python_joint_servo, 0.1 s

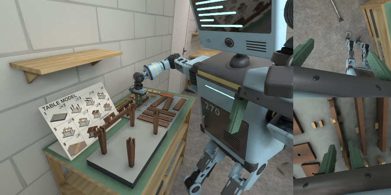R joints 92 104 -95 102 -90 69 -41, 271 -624 53, -1 0 -100, 63 -78 0, 26. L joints 150 55 -94 98 120 -116 49, 400 318 440, 0 0 -100, 0 -100 0, 110. Torso joints 470. Base. Camera 662 416 621, -37 -83 -43, -92 40 1
right.servo_j([1.609, 1.823, -1.665, 1.780, -1.577, 1.208, -0.723])
right.gripper.move(0.026)
left.servo_j([2.610, 0.954, -1.639, 1.706, 2.091, -2.016, 0.861])
left.gripper.move(0.110)
torso.move(0.470)
base.move(0.000, 0.000, 0.000)

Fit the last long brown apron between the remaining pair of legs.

right.servo_j([1.585, 1.803, -1.695, 1.764, -1.582, 1.153, -0.720])
